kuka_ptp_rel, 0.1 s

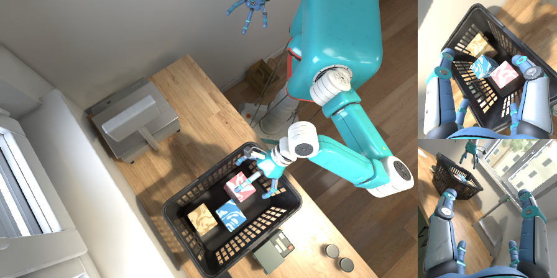R joints 41 26 -23 138 62 -56 99, 342 12 369, 25 97 -7, 97 -25 1, 126, tips 0 -73 123, 72 0 123, 0 72 123, -72 0 123. L joints 108 138 -85 128 -96 89 -36, 265 603 355, 40 40 -82, 70 -71 0, 110, tips 0 61 124, 75 0 122, 0 -62 123, -76 0 122. Torso joints 548. Camera 382 718 1084, 4 -29 -96, -99 -14 0

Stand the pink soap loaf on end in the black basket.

END
